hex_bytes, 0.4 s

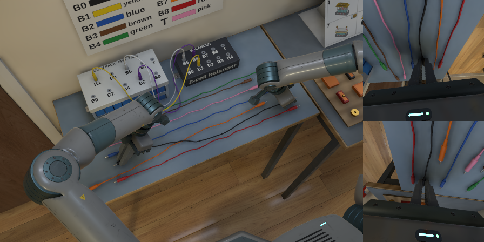R 355 1084 623, 46 86 19, -38 0 92, 10. L -226 1085 401, -42 87 -27, 54 0 -84, 10. Base. Camera 1101, -2 89 45, 100 3 0

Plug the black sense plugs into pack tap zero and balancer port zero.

7DF7FF79E7E9854840FF97D98077AE8138507B3FFA800800800
